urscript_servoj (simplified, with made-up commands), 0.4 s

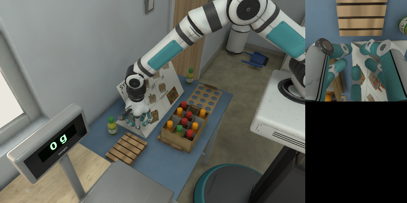R joints -29 49 87 0 44 86, 583 295 144, 0 -1 -100, 56 -83 1, 32, tips 0 -24 146, 22 -7 146, 14 19 146, -14 19 147, -23 -7 147. Torso joints 794. Base. Camera 201 803 870, 38 -62 -69, -85 -53 1
servoj([-0.5142, 0.8564, 1.5250, -0.0083, 0.7643, 1.4968])
rq_move(204)
set_thumb([0.000, -0.024, 0.146])
set_index([0.022, -0.007, 0.146])
set_middle([0.014, 0.019, 0.146])
set_ring([-0.014, 0.019, 0.147])
set_little([-0.023, -0.007, 0.147])
set_torso([0.794])
set_base([0.000, 0.000, 0.0000])

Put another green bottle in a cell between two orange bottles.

servoj([-0.5135, 1.0331, 1.1890, -0.0065, 0.9178, 1.8021])
rq_move(203)
set_middle([0.014, 0.020, 0.146])
set_base([0.000, 0.000, 0.0001])
